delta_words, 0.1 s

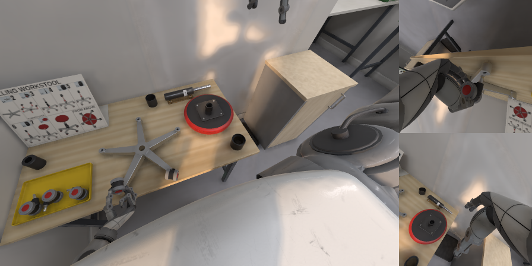R 188 163 517, 0 100 0, -42 0 91, 104, tips 9 -10 133, 26 112 135, 7 113 135, -11 43 72. L -326 629 124, -42 0 91, -65 -70 -29, 41, tips 14 -22 134, 26 -79 135, 8 -78 135, -11 -46 60. Base. Head -25 57. Camera 1412, 0 84 54, 100 0 0

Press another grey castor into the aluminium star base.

R right 0 tipaway 0t500500500i500500500r499500500 L down 3 ccw 1 close 15t506445473i496533489m498528488r500500500 B500500500
